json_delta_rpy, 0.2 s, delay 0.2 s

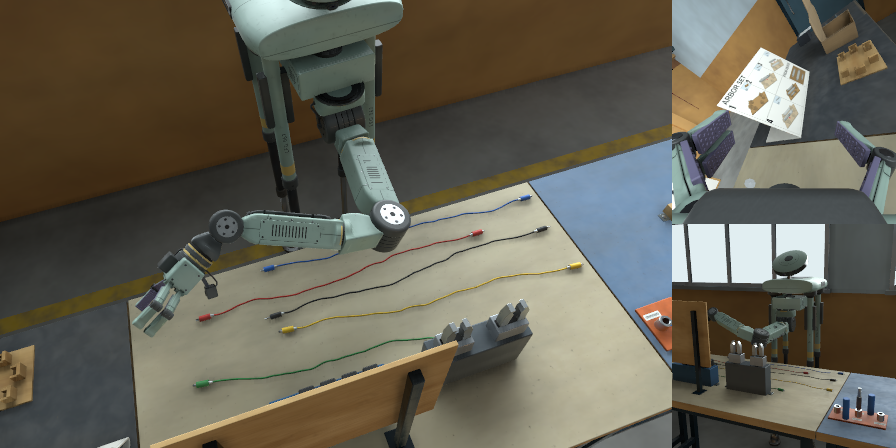R 626 -587 234, 40 -87 -28, -77 -16 -61, 120. Base. Camera 1176 -352 1099, -57 19 -80, 37 93 -4

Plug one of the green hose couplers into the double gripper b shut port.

{"arm": {"position": {"x": 10.0, "y": 19.8, "z": -21.0}, "rotation": {"roll": 7.3, "pitch": 1.4, "yaw": 2.6}}}
